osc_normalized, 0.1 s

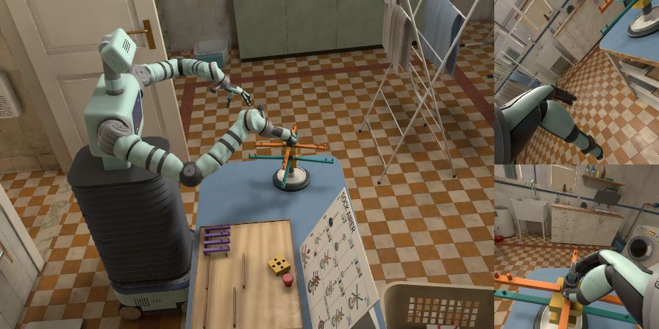R 700 -152 203, 29 48 -83, 86 -50 1, 23, tips 12 21 104, 20 57 105, 5 56 105. L 506 242 150, 0 0 -100, -100 0 0, 81, tips 13 10 103, 18 -89 104, 3 -90 105. Base. Camera 599 -1637 1256, -4 79 -61, 99 -3 -10

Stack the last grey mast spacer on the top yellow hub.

[-0.001, -0.005, 0.008, 0.000, 0.000, 0.000, 0.25, 0.000, -0.020, 0.000, -0.002, 0.033, 0.001, 0.000, 0.033, 0.000, 0.000, 0.000, 0.000, 0.000, 0.000, 0.000, -1.00, 0.000, 0.000, 0.000, 0.000, 0.000, 0.000, 0.000, 0.000, 0.000, 0.000, 0.000, 0.000]
